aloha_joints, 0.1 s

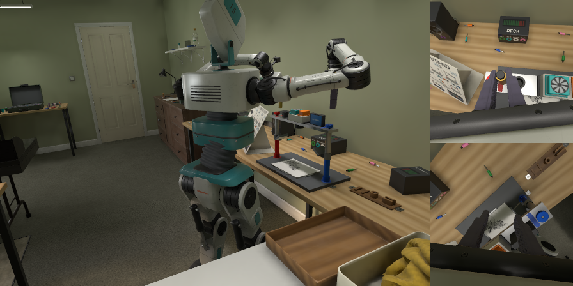R joints 125 77 -101 108 -74 110 -68, 370 -401 336, 0 0 -100, -98 -20 0, 54. L joints 113 -1 -86 103 -101 88 -89, 418 -115 345, 55 -14 -82, -26 -97 -1, 18. Torso joints 381. Base. Camera -952 -764 576, 74 61 -29, 62 -78 -7
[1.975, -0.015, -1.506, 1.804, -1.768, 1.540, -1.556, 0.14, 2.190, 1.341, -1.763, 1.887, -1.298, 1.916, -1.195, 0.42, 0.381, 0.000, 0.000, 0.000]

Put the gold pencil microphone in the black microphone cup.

[1.975, -0.088, -1.502, 1.775, -1.785, 1.519, -1.554, 0.00, 2.190, 1.340, -1.763, 1.886, -1.297, 1.916, -1.194, 0.42, 0.381, 0.000, 0.000, 0.000]
